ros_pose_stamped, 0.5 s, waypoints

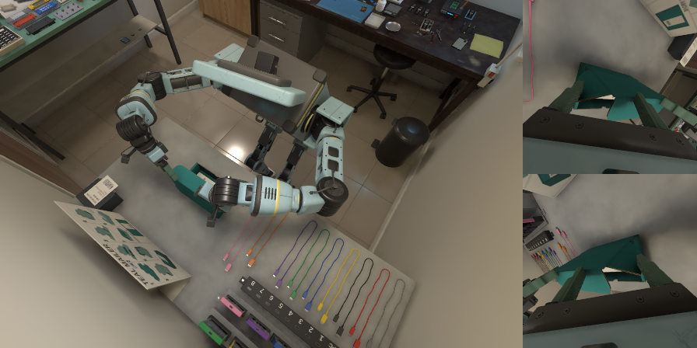R 581 -120 1033, 6 47 -88, -9 -87 -48, 92. L 575 77 1034, 11 -46 -88, 18 -87 47, 91. Base. Camera 702 416 1883, -34 -27 -90, -61 79 -1
right_pose: {position: {x: 0.5814, y: -0.1197, z: 1.0334}, orientation: {x: -0.968, y: 0.053, z: -0.017, w: 0.245}}
right_gripper: {position: 0.0925}
left_pose: {position: {x: 0.5753, y: 0.0768, z: 1.0342}, orientation: {x: 0.965, y: 0.099, z: 0.034, w: 0.239}}
left_gripper: {position: 0.0912}
base: {forward: 0.0000, left: 0.0000, turn_left: 0.000}

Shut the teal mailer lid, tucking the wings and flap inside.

right_pose: {position: {x: 0.5737, y: -0.1126, z: 1.0247}, orientation: {x: -0.941, y: 0.178, z: -0.052, w: 0.283}}
right_gripper: {position: 0.0763}
left_pose: {position: {x: 0.5689, y: 0.0674, z: 1.0252}, orientation: {x: 0.933, y: 0.222, z: 0.069, w: 0.274}}
left_gripper: {position: 0.0765}
base: {forward: 0.0000, left: 0.0001, turn_left: 0.000}
